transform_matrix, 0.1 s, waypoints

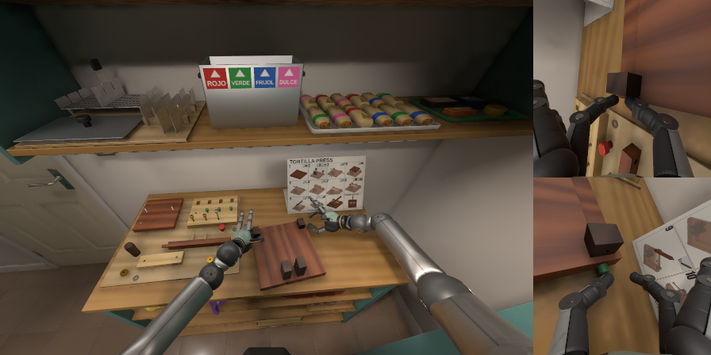R 664 -225 49, 46 67 -58, 85 -13 52, 23, tips 0 -21 145, 23 103 129, 0 19 146, -23 102 130. L 583 73 66, 73 -23 -65, -68 -14 -72, 8, tips 0 13 145, 23 -102 129, 0 -13 147, -23 -99 133. Base. Head 0 41. Camera 139 -1 797, 75 0 -66, 0 -100 0
right matrix: -0.269 0.845 0.461 0.664 0.731 -0.133 0.670 -0.225 0.628 0.517 -0.582 0.049; gripper: 0.023; thumb: 0.000 -0.021 0.145; index: 0.023 0.103 0.129; middle: 0.000 0.019 0.146; ring: -0.023 0.102 0.130
left matrix: -0.074 -0.682 0.728 0.583 -0.964 -0.138 -0.227 0.073 0.255 -0.718 -0.647 0.066; gripper: 0.008; thumb: 0.000 0.013 0.145; index: 0.023 -0.102 0.129; middle: 0.000 -0.013 0.147; ring: -0.023 -0.099 0.133
base: 0.000 0.000 0.000
head: -0.001 0.717

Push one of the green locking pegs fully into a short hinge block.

right matrix: -0.271 0.848 0.456 0.662 0.725 -0.132 0.676 -0.220 0.634 0.513 -0.579 0.047; gripper: 0.030; thumb: 0.000 -0.030 0.147; index: 0.023 0.102 0.130; ring: -0.023 0.102 0.129
left matrix: -0.082 -0.685 0.724 0.583 -0.961 -0.137 -0.239 0.069 0.263 -0.715 -0.647 0.066; gripper: 0.010; thumb: 0.000 0.016 0.147; index: 0.023 -0.103 0.129; middle: 0.000 -0.012 0.147; ring: -0.023 -0.104 0.128
head: -0.006 0.718
